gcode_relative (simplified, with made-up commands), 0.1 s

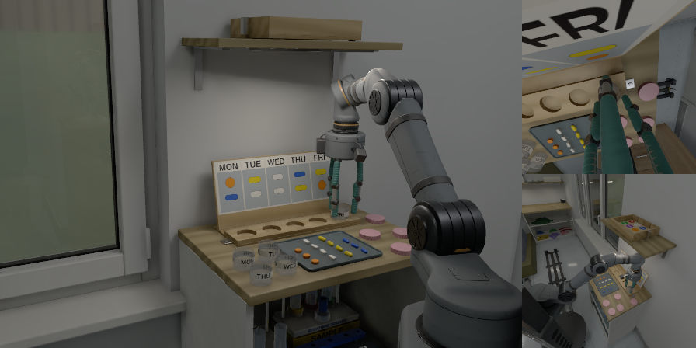R 318 -542 841, 0 0 -100, -27 -96 0, 56. Base. Camera 183 742 1253, 26 -93 -25, -96 -27 2

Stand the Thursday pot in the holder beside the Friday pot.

G91 G1 X0.6 Y3.7 Z8.4
